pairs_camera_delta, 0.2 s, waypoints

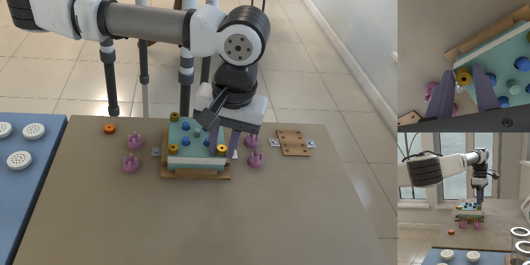R 43 29 583, -8 71 70, -96 -25 14, 24. Base. Camera 489, 8 -72 -69

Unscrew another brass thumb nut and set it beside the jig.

position x=+0 y=+0 z=+0 rotation rx=-2.5 ry=+22.3 rz=+21.4
